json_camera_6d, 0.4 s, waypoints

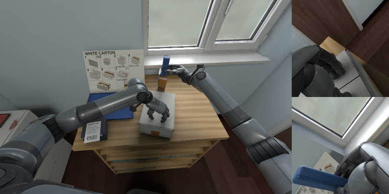R 118 -164 704, -98 -16 13, 20 -55 81, 16, tips 9 27 123, 24 56 123, 6 63 125, -15 70 122. L 60 114 651, 1 67 74, -98 -14 13, 37, tips 17 -22 123, 26 -75 125, 6 -76 124, -15 -78 121. Base. Camera 681, 0 -67 -74
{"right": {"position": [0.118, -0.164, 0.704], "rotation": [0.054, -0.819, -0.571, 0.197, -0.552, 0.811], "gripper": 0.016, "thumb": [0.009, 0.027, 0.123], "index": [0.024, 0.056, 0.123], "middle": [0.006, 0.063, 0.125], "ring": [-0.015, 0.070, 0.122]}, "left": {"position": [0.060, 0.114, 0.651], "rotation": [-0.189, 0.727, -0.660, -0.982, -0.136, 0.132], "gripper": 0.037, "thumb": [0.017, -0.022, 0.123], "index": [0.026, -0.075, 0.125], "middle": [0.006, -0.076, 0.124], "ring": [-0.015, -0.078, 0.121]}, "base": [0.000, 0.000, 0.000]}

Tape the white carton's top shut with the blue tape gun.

{"right": {"position": [0.117, -0.173, 0.693], "rotation": [0.061, -0.829, -0.556, 0.192, -0.537, 0.822], "gripper": 0.001, "thumb": [0.029, 0.063, 0.108], "index": [0.023, 0.046, 0.119], "middle": [0.006, 0.049, 0.119], "ring": [-0.015, 0.059, 0.118]}, "left": {"position": [0.058, 0.117, 0.654], "rotation": [-0.189, 0.726, -0.661, -0.982, -0.137, 0.129], "gripper": 0.043, "thumb": [0.017, -0.018, 0.123], "index": [0.026, -0.077, 0.125], "middle": [0.006, -0.077, 0.124], "ring": [-0.016, -0.079, 0.121]}, "base": [0.000, 0.000, 0.000]}
